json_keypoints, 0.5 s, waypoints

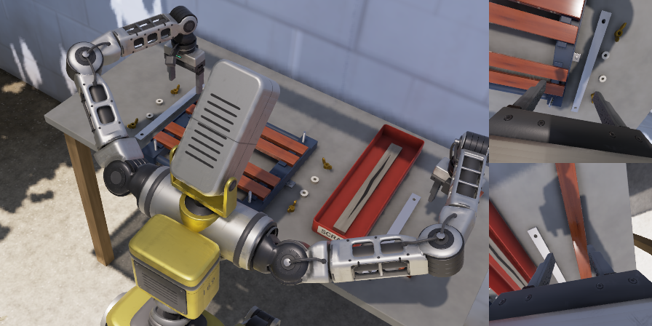R 465 -448 909, 0 1 -100, -19 -98 -1, 62. L 448 342 953, 0 0 -100, 5 100 0, 90. Base. Camera -589 -440 1992, 60 33 -73, 52 -85 4
{"right": {"points": [464.3, -449.0, 1028.8, 472.7, -408.2, 909.0, 456.9, -488.2, 908.5]}, "left": {"points": [448.1, 341.9, 1073.2, 451.0, 396.8, 953.3, 445.6, 287.3, 953.1]}, "base": [0.0, 0.0, 0.000]}

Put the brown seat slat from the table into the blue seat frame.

{"right": {"points": [462.8, -469.4, 997.2, 470.6, -429.2, 877.3, 454.0, -509.1, 877.2]}, "left": {"points": [448.4, 341.9, 1073.8, 451.4, 396.7, 953.8, 445.9, 287.2, 953.8]}}
